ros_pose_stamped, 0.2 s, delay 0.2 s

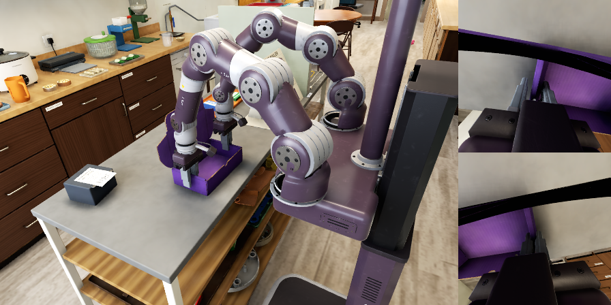R 456 -112 57, -1 -2 -100, 0 -100 2, 8. L 458 119 43, 0 3 -100, 0 -100 -3, 30. Base. Camera -114 739 673, 47 -71 -53, -85 -53 -5
right_pose: {position: {x: 0.4564, y: -0.1120, z: 0.0570}, orientation: {x: 1.000, y: 0.000, z: -0.003, w: 0.010}}
right_gripper: {position: 0.0085}
left_pose: {position: {x: 0.4580, y: 0.1187, z: 0.0426}, orientation: {x: -1.000, y: 0.001, z: 0.000, w: 0.013}}
left_gripper: {position: 0.0298}
base: {forward: 0.0000, left: 0.0000, turn_left: 0.000}

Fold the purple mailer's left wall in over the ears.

right_pose: {position: {x: 0.4565, y: -0.1124, z: 0.0565}, orientation: {x: 1.000, y: 0.000, z: -0.003, w: 0.012}}
right_gripper: {position: 0.0000}
left_pose: {position: {x: 0.4579, y: 0.1183, z: 0.0833}, orientation: {x: -1.000, y: 0.002, z: 0.000, w: 0.013}}
left_gripper: {position: 0.0198}
base: {forward: 0.0000, left: 0.0001, turn_left: 0.000}
